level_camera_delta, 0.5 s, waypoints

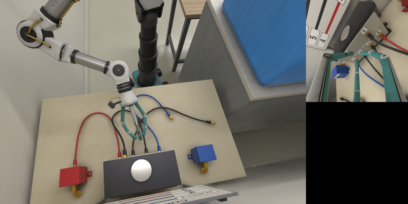R -27 703 146, 30 51 -81, -20 86 46, 27, tips 0 -20 200, 17 10 199, -17 10 200. Base. Camera 1716, 4 91 40, 100 -5 0

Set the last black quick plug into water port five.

R705503576513430513499t500500500i500500500m500500500 B500500500
